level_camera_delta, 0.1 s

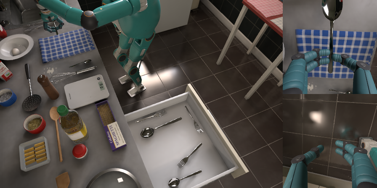R -203 1504 1645, 9 97 21, 53 13 -84, 30, tips 0 -24 146, 12 22 147, -12 22 147. L -541 833 1015, -5 99 11, 93 0 37, 3, tips 0 12 129, 12 -8 131, -12 -8 131. Base. Camera 1832, 0 84 54, 100 0 0

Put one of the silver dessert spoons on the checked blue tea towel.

R500500500500500500501t500500500i500500500m500500500 L502502495500500500497t500496498i500502499m500502499 B500500500
